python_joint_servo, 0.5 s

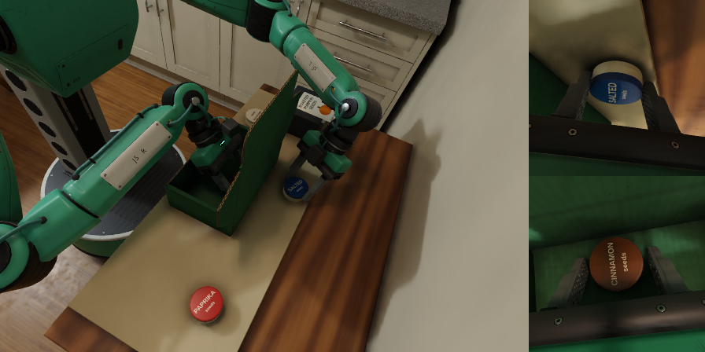R joints 64 32 -69 119 34 -97 72, 606 -105 38, 64 -2 -77, -1 -100 1, 67. L joints 86 4 -87 43 -65 84 98, 727 -45 35, -24 -44 -87, 88 -48 0, 56. Torso joints 451. Base. Camera 759 -458 578, -17 58 -80, 89 43 13
right.servo_j([1.116, 0.565, -1.196, 2.069, 0.589, -1.686, 1.258])
right.gripper.move(0.067)
left.servo_j([1.509, 0.078, -1.525, 0.751, -1.131, 1.468, 1.713])
left.gripper.move(0.056)
torso.move(0.451)
base.move(0.000, 0.000, 0.000)

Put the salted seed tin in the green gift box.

right.servo_j([1.227, 0.653, -1.062, 2.136, 0.846, -1.768, 1.157])
right.gripper.move(0.069)
left.servo_j([1.629, 0.123, -1.544, 0.742, -1.176, 1.757, 1.220])
left.gripper.move(0.053)
